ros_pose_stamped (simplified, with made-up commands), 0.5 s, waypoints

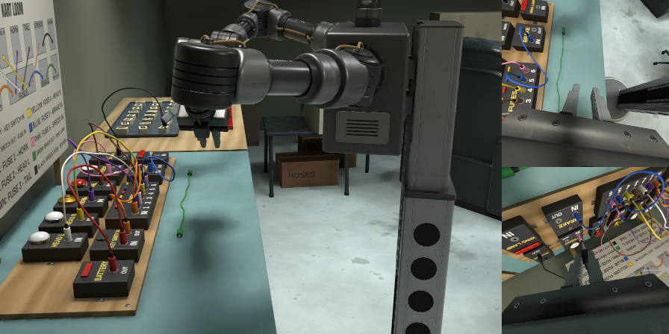R 586 -39 183, 58 53 -61, -42 84 34, 12. L 398 171 180, 5 -64 -77, -100 -8 0, 23. Base. Camera 10 1455 536, 21 -93 -30, -98 -22 -1
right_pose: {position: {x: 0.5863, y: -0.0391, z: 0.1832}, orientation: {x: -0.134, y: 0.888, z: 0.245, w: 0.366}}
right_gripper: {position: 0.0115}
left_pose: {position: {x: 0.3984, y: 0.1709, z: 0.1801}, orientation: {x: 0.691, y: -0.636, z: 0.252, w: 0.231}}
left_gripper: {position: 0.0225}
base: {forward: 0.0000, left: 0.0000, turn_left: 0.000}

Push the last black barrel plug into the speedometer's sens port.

right_pose: {position: {x: 0.7176, y: -0.0094, z: 0.1135}, orientation: {x: -0.177, y: 0.860, z: 0.098, w: 0.468}}
right_gripper: {position: 0.0000}
left_pose: {position: {x: 0.3984, y: 0.1717, z: 0.1801}, orientation: {x: 0.691, y: -0.636, z: 0.253, w: 0.232}}
